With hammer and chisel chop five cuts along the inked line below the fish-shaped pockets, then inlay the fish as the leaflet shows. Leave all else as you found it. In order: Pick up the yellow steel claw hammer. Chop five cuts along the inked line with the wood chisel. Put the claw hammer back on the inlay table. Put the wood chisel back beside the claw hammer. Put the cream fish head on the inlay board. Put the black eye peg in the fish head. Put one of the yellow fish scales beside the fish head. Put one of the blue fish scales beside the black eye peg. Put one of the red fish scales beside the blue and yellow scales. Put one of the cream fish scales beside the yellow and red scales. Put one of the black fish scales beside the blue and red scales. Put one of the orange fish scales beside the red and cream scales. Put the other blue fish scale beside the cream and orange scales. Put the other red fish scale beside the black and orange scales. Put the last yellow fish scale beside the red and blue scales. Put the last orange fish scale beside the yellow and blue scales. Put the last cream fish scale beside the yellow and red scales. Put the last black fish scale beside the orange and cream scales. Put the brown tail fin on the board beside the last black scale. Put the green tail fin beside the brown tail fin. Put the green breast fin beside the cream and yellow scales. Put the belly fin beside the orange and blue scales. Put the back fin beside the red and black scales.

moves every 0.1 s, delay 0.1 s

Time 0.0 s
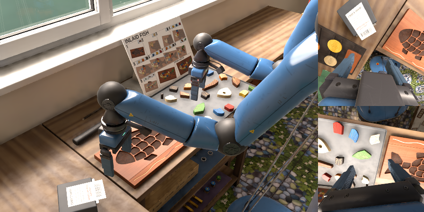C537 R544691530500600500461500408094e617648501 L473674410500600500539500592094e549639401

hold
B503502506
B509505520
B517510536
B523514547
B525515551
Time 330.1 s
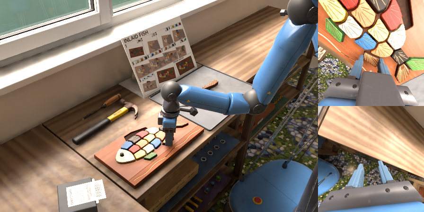C537 R666675638480587544516458589042e701675556 L513716481500600500510500599043e591672487

hold
L500500500
L500500500500500501510
L500500500500500500506
hold
hold
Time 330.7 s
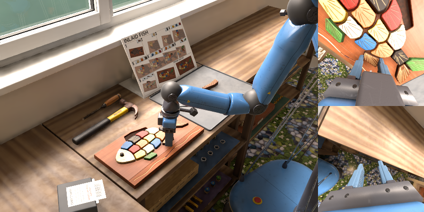C537 R666675638480587544516458589042e701675556 L513716481500600500510500599048e591672487

hold
hold
L500499500
L500493500
L501486502500499500500
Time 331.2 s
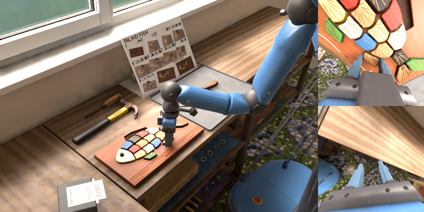C537 R666675638480587544516458589042e701675556 L513716481501600500510500599049e591672487

L506480511500497501500
L513478524500494501500
L521485539500490501500
L527493549500487502500
L529498554501486502500
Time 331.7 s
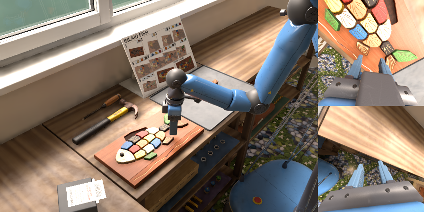C537 R665675638480587544516458589042e701675556 L518707491499600500501500600049e595673490

L530500555502486501500
L530500554502486500500
L530500555502486500500
L529500555502485499500
L530501555502485499500
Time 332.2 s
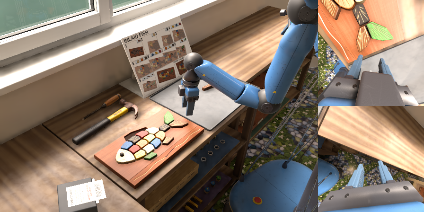C537 R666675638480587544516458589042e701675556 L534706521496600500475499597049e606675493

L530501555502486499500
L530501555502486498500
L530500555502486498500
L530500555501486498500
L530500555500486498500
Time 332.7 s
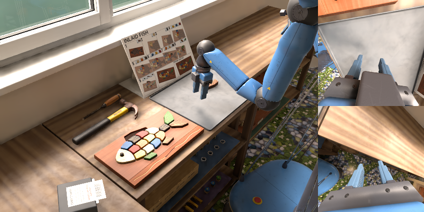C537 R666675638480587544516458589042e701675556 L550707551497600502449497586049e606674498

L531500556500485498500
L531502556500485498500
L529505553500486499500
L523513543500489499500
L516519531500492499500
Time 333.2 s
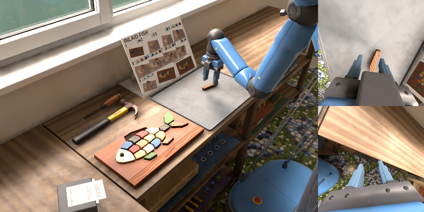C537 R666675638480587544516458589042e701675556 L567708581499600500428500569049e603671513

L508514516501496500500
L503504505
hold
L500500500
hold
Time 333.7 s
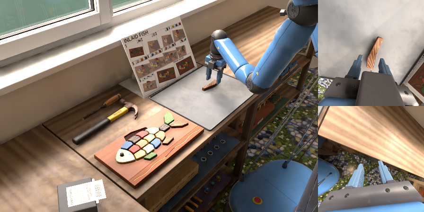C537 R665675638480587544516458589042e701675556 L571713590500600500423500564049e603670518

hold
hold
L499500500
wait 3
L500506501500499500500
L500511501500498499500
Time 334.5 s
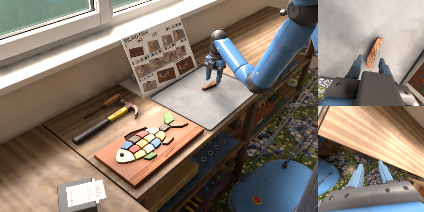C537 R666675638480587544516458589042e701675556 L571713590500600500423500564049e603670518

L500511500
L500508500500500500500
L500505500
hold
hold
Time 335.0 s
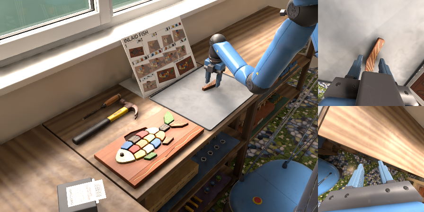C537 R665675638480587544516458589042e701675556 L571718590501600500422500563049e603670518

hold
hold
hold
L501499500
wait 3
L500499500500500500494
hold
L500500500
hold
hold
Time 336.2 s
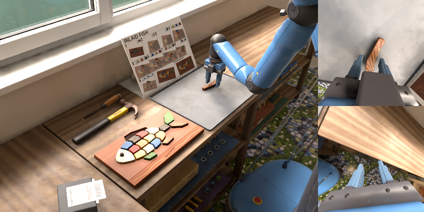C537 R666675638480587544516458589042e701675556 L571718590500600500422500563043e603670518

L500500499500500500494
hold
L500499500500500500494
hold
L500500500500500500494
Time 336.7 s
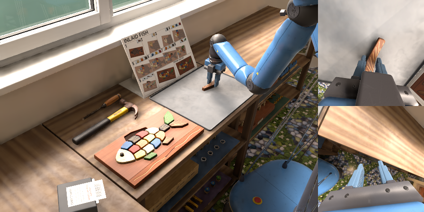C537 R666675638480587544516458589042e701675556 L571718590500600500422500563031e603670518

L500500500
L500500500500500500494
hold
hold
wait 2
L500488500
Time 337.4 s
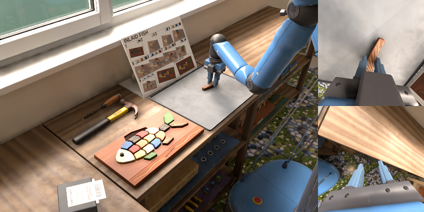C537 R666675638480587544516458589042e701675556 L571718590500600500422500563025e603670518

L498476498500501500500
L490474490500509500500
L481478480499519500500
L473486472499526500500
L467494467500531500500
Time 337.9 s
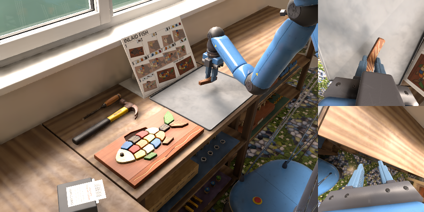C537 R666675638480587544516458589042e701675556 L565707584500600500436500577025e601670517

L465498464500534500500
L465500464500534501500
L465500465500534501500
L466500465499534501500
L465500465499534501500
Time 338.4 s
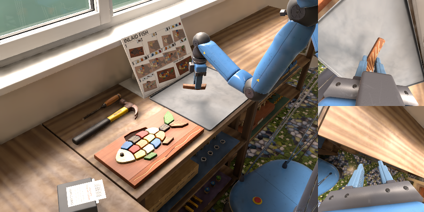C537 R666675638480587544516458589042e701675556 L546706564500600501495499600025e598671509

L465500464499534501500
L465499464499534500500
L465499465499534500500
L465500465500534500500
L465500465500534501500
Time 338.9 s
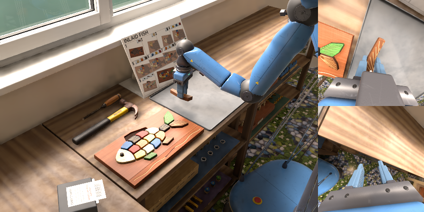C537 R666675638480587544516458589042e701675556 L527706544501600500556500583025e592671504

L465499465499535501500
L465500465499534501500
L464500465500534501500
L465499464500534500500
L465499465499534500500
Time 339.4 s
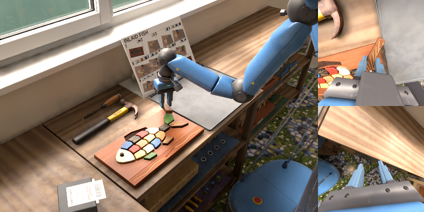C537 R666675638480587544516458589042e701675556 L508706525500600500595500532025e582668501

L465499465499534501500
L465499465500534501500
L465500465500534501500
L465501465500535501500
L466502466499534501500
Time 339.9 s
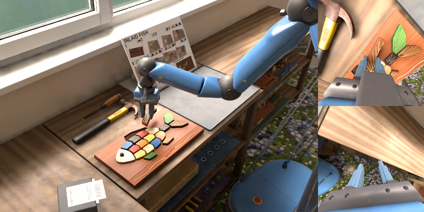C537 R666675638480587544516458589042e701675556 L489707505500600500595500467025e568662496

L470508470499529501500
L476513476500523500500
L487510487500514500500
L496503497
hold
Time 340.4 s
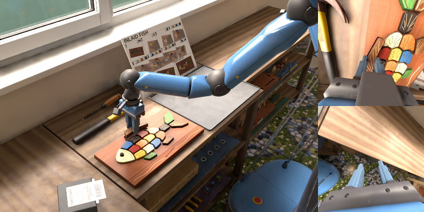C537 R665675638480587544516458589042e701675556 L476711492500600500573500432025e556654490

hold
hold
L499503499
L499506499
L499506499
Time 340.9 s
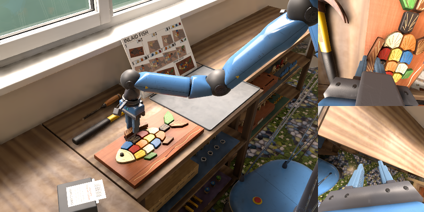C537 R666675638480587544516458589042e701675556 L476712492500600500573500432025e556654491

L500505500
L500504500
L500504500
hold
hold
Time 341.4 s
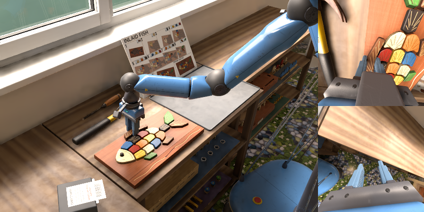C537 R666675638480587544516458589042e701675556 L476715492500600500573500432025e556653490

hold
L500500500500500501510
L500500500500500501507
hold
hold
hold
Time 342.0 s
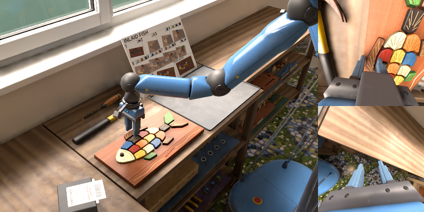C537 R666675638480587544516458589042e701675556 L476715492499600500573500432034e556654490

hold
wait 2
L500493500500500500528
L501483500
L503470501
L508462502500501501500
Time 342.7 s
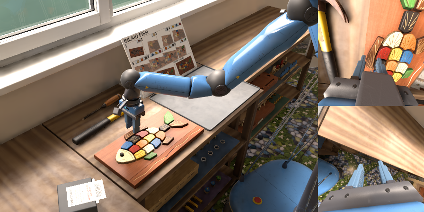C537 R665675638480587544516458589042e701675556 L476710492499600500573500432039e557654490

L520463504500504503500
L534468506500506505500
L545477509500508507500
L552486511501509508500
L555490511501510509500
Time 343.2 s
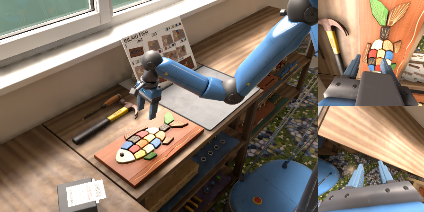C537 R665675638481587544516458589042e701675556 L493693495489599500565507425060e570663491

L556490511500510510500
L556490511500510509500
L556491511500510508500
L552492511500509506500
L544492509500508505500
